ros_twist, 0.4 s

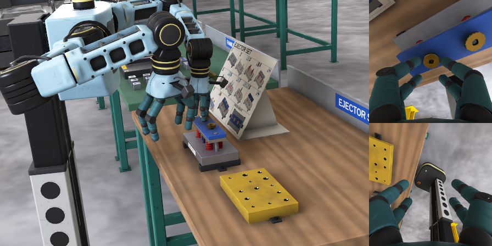R 244 -435 1117, -7 12 -99, -86 -51 0, 70, tips 19 -44 131, 19 43 131, -19 43 131, -19 -43 131. L 363 108 950, -8 3 -100, -29 -96 0, 31, tips 19 24 131, 19 -23 131, -19 -23 131, -19 23 131. Base. Camera 227 -1544 1521, 5 94 -34, 99 -8 -8

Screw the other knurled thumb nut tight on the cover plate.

right_twist: {linear: {x: 0.000, y: 0.000, z: 0.000}, angular: {x: 0.00, y: 0.00, z: 0.00}}
right_gripper: {position: 0.071}
right_thumb: {thumb_x: 0.000, thumb_y: 0.000, thumb_z: 0.000}
right_index: {index_x: 0.000, index_y: 0.000, index_z: 0.000}
right_middle: {middle_x: 0.000, middle_y: 0.000, middle_z: 0.000}
right_ring: {ring_x: 0.000, ring_y: 0.000, ring_z: 0.000}
left_twist: {linear: {x: 0.010, y: -0.033, z: -0.002}, angular: {x: 0.01, y: 0.00, z: 1.92}}
left_gripper: {position: 0.030}
left_thumb: {thumb_x: 0.000, thumb_y: 0.000, thumb_z: 0.000}
left_index: {index_x: 0.000, index_y: 0.000, index_z: 0.000}
left_middle: {middle_x: 0.000, middle_y: 0.000, middle_z: 0.000}
left_ring: {ring_x: 0.000, ring_y: 0.000, ring_z: 0.000}
cmd_vel: {linear: {x: 0.000, y: 0.000}, angular: {z: 0.000}}
